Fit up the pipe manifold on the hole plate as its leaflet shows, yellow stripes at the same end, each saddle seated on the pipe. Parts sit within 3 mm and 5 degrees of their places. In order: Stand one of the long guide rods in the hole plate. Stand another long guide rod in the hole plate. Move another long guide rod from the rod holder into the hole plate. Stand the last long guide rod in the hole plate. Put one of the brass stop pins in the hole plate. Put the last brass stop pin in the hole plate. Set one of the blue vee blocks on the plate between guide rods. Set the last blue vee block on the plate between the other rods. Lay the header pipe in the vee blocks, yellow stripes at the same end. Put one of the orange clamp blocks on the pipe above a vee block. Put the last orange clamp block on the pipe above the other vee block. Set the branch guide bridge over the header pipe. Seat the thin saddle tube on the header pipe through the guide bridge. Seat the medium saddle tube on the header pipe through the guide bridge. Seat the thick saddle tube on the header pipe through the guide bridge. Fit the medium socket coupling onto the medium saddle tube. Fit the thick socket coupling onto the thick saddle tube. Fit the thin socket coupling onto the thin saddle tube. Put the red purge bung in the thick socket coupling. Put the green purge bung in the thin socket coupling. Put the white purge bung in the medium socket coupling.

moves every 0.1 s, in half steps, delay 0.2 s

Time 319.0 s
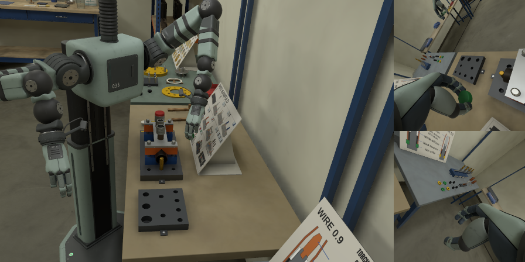C527 R426635428500600500545500411040t513513605i520566606m506565605r491534555e354588460 L505648536502600509520491598022t512479605i520444605m506444605r491464547e513541601

B485492565
B484491570
B483491576
Lt502488497 B483490580
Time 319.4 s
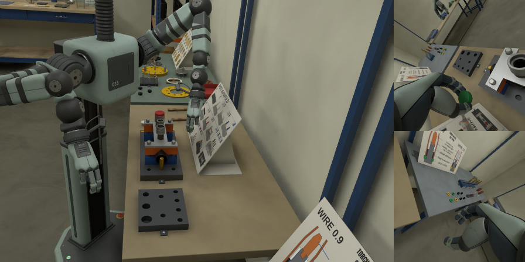C527 R444635434500600500559500420040t513513605i520566606m506565605r491534555e369588452 L504648554500600509503491600022t512479605i520444605m506444605r491464547e500541620

B482490582
B482490583
B482490581
B483490579
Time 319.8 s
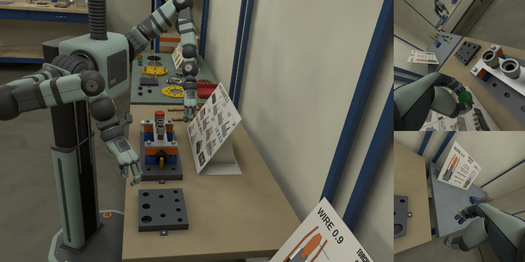C527 R468635446500600500576500436040t513513605i520566606m506565605r491534555e390588447 L498648577498600509480491598022t513479605i520444605m506444605r491464547e479541640

B483491575
B484492570
B486493562
B488493555
